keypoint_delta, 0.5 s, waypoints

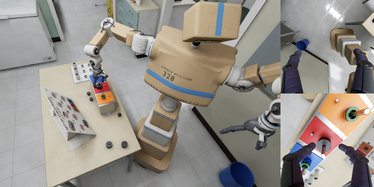R -232 898 792, 0 100 0, -47 0 -88, 57, tips 0 -37 146, 0 36 146. L 489 576 246, 0 100 0, -90 0 43, 126, tips 0 74 146, 0 -74 147. Base. Camera 1093, 8 78 63, 100 -10 0

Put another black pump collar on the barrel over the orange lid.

R561464388463499515539500487t500499500i500502500 L500500499t500500500 B500500500
